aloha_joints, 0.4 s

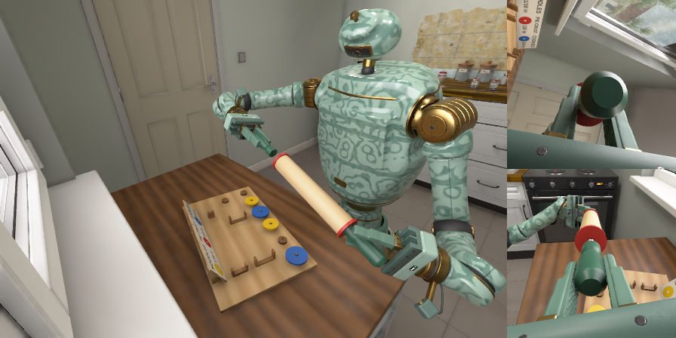R joints 91 45 -73 106 -59 51 -80, 489 -15 262, -5 95 -30, 96 13 25, 28. L joints 6 17 32 113 136 -80 -122, 468 309 161, 65 -73 23, 1 31 95, 25. Torso joints 250. Base. Camera 807 528 520, -41 -78 -48, -87 49 -5
[0.103, 0.290, 0.556, 1.980, 2.376, -1.398, -2.129, 0.23, 1.586, 0.783, -1.270, 1.849, -1.024, 0.895, -1.401, 0.25, 0.250, 0.000, 0.000, 0.000]

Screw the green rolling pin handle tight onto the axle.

[0.104, 0.285, 0.557, 1.980, 2.381, -1.395, -2.130, 0.01, 1.577, 0.743, -1.278, 1.841, -1.034, 0.865, -1.386, 0.01, 0.250, 0.000, 0.000, 0.000]
